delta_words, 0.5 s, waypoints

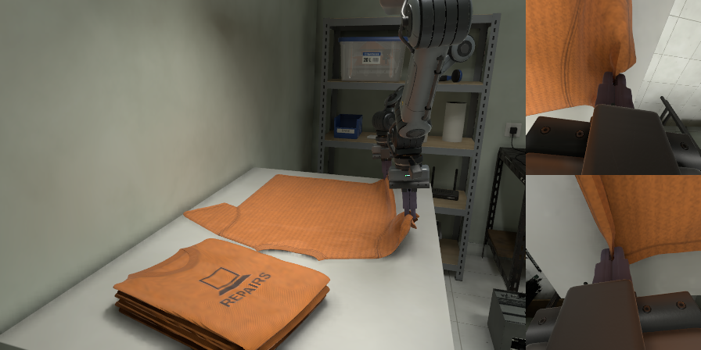R 468 413 1510, 12 99 -4, -94 13 33, 4. L 381 376 1015, 12 99 -4, 94 -12 -32, 4. Base. Camera 459, 0 26 97, 100 -1 0

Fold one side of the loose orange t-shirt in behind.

R left 15 up 17 away 6 tipnear 2 tipright 5 close 4 L left 33 up 36 away 13 tipnear 2 tipright 5 open 2 B500500500
